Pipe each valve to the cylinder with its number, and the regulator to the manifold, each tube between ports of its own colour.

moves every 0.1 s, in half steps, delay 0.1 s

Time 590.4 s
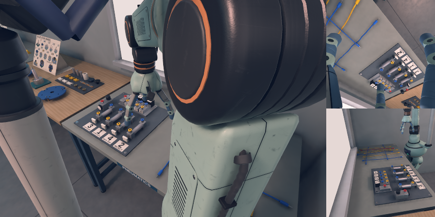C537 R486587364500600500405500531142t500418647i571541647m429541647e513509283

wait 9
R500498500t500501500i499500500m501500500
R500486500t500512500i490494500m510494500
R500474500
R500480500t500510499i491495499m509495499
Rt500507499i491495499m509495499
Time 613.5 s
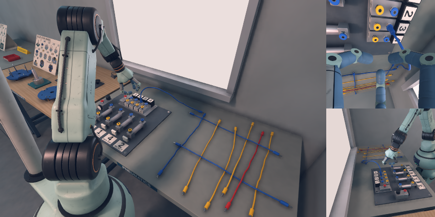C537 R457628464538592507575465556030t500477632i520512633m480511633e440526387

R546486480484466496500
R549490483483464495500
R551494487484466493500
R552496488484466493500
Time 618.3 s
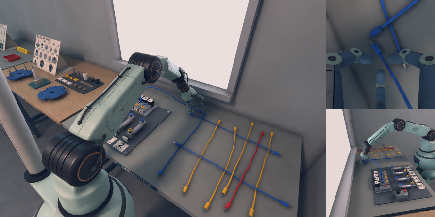C537 R549661467548587495413549509030t500477632i520511633m480512633e482565402

R527518501502516504500
R546532491501506501500
R539538490
R521534495t500506500i496497500m504497500
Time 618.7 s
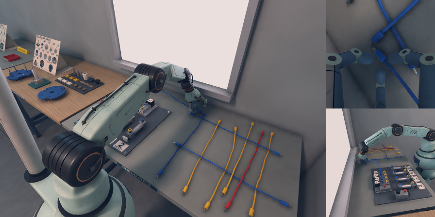C537 R555665467545589490413546519030t500477632i520511633m480511633e485577403

R506520500
R500510500i495497500m505497500
R500508500t500503500i495498500m505498500
R501510501t500503500i495498500m505498500
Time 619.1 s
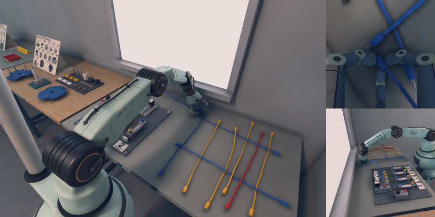C537 R557669467545589490413546518019t500483632i515508632m485509633e487581404

Rt500503500i496499500m505497499
R500506500t500499500i499501500m501499499
Rt500503498i495499497m506497496
Rt500505497i494498496m507496495
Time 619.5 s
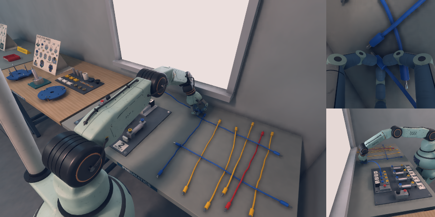C537 R557669467545589490413546518014t500484632i513506632m487507633e487582404

R501502501i493498496m508496495
R500498500t500505498m508496495
R500488500i492498496
R500478500t500504498i491497495m509496494
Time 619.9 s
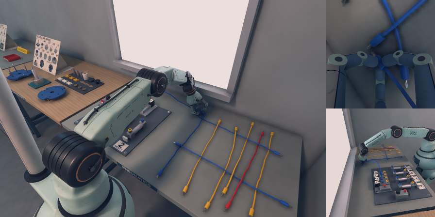C537 R557669467545589490413546518011t500487631i512505631m488506632e487581404

R500464500t500504498m510495493
R500456500i490496494m511495493
R499472501t500504498i489496493
R499488501m511496492
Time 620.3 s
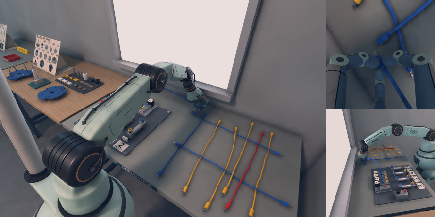C537 R557661467545589491413546518009t500489630i512505632m488505632e487576403

hold
hold
R463474507502514507500
R425448515505528515500
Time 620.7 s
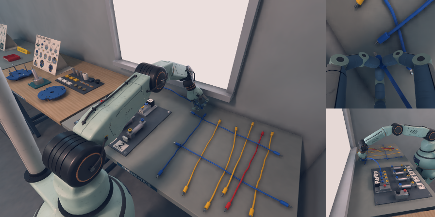C537 R556660467544589490413545519009t500489630i512505632m488505632e486575403

R407436517506534520500
R409438516506534520500
R409440516508534518500
R404442517509534520500
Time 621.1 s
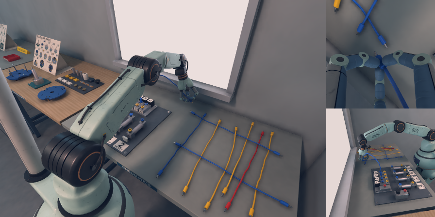C537 R536647470529595486416532543009t500489630i512505632m488505632e481569404

R406446516510532518500
R406446519512532517500
R404446517512534517500
R401448517512534517500
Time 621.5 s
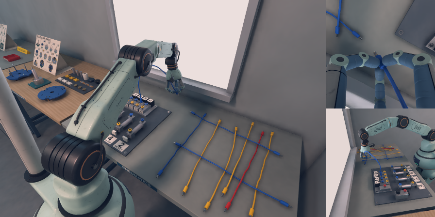C537 R515635474514598489426518565009t500489630i512505632m488505632e474558403

R403452519513534515500
R402452520516534515500
R403456519517532514500
R400456519517532511500
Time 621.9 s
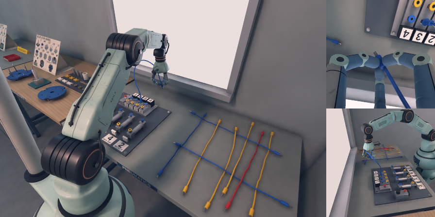C537 R493624479502600498444503583009t500489630i512505632m488505632e466547400

R401458517516532509500
R400458519519532509500
R399458520520534508500
R397458519520534508500
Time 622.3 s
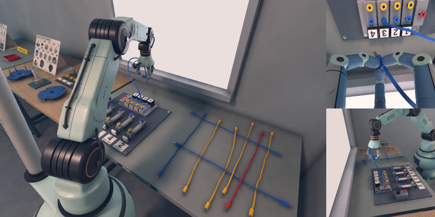C537 R471615483496599512466488593008t500489630i512505632m488505632e457535394

R399462517519532506500
R397466516519532504500
R393474515520532502500
R393486509520532502500
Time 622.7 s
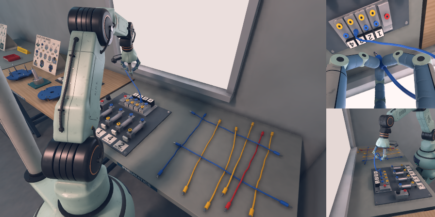C537 R448607487498596527491473596008t500489630i512505632m488505632e447526387

R394506499520532502500
R405528490520530499500
R426550483518528498500
R448566473514528500500
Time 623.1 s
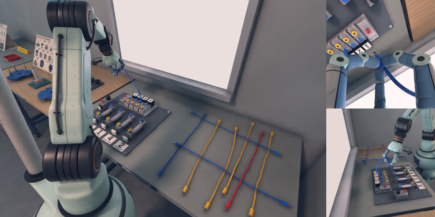C537 R426610487507591540513459590008t500489630i512505632m488505632e437522382

R465578467508528500500
R473590464503530500500
R478586465501528501500
R483576468501526501500
